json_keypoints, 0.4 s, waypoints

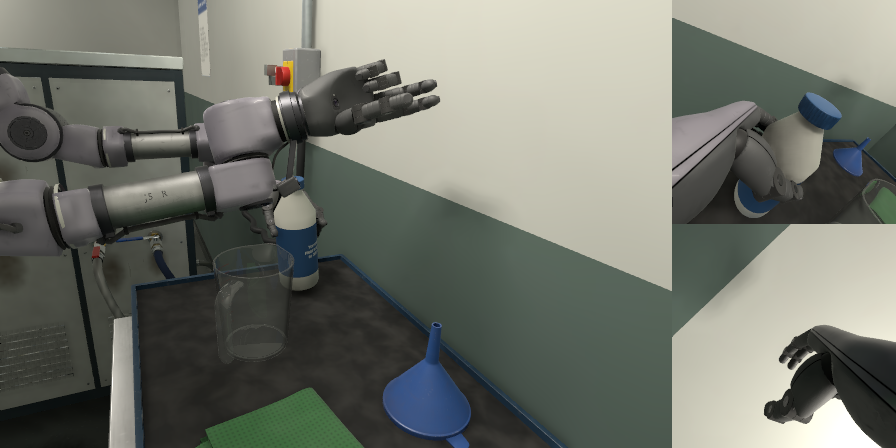R 678 -287 1351, 48 -83 29, 85 52 9, 58, tips 15 10 125, 24 83 125, 5 83 125, -11 40 66, -27 37 60. L 637 -4 1099, -2 -85 -53, -100 4 -4, 73, tips 11 -5 124, 25 -96 127, 5 -90 125, -15 -91 122, -37 -92 108. Camera 373 -718 1371, 41 85 -33, 91 -42 4
{"right": {"points": [620.5, -187.9, 1315.5, 645.0, -307.5, 1347.5, 711.1, -266.8, 1354.1], "thumb": [15.1, 10.2, 124.5], "index": [23.8, 83.2, 125.1], "middle": [5.0, 83.1, 125.3], "ring": [-11.3, 39.6, 65.9], "little": [-27.0, 37.5, 59.7]}, "left": {"points": [638.8, 97.7, 1162.4, 590.1, -2.2, 1097.3, 683.4, -6.2, 1100.8], "thumb": [11.1, -4.5, 124.4], "index": [25.0, -96.3, 127.1], "middle": [5.0, -89.7, 125.3], "ring": [-14.7, -91.1, 121.5], "little": [-37.4, -91.5, 108.2]}}

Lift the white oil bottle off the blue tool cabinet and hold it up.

{"right": {"points": [638.4, -203.1, 1387.4, 649.5, -315.2, 1330.4, 713.0, -304.2, 1375.1], "thumb": [15.3, 9.9, 124.2], "index": [23.6, 83.3, 125.0], "middle": [5.0, 83.5, 124.8], "ring": [-11.4, 39.6, 65.9], "little": [-27.0, 37.5, 60.3]}, "left": {"points": [656.2, 65.9, 1194.7, 611.1, -26.7, 1121.7, 689.0, -36.5, 1128.5], "thumb": [20.8, -55.6, 112.3], "index": [23.4, -75.5, 129.1], "middle": [5.0, -76.7, 123.3], "ring": [-14.7, -92.4, 122.0], "little": [-37.9, -91.6, 108.3]}}
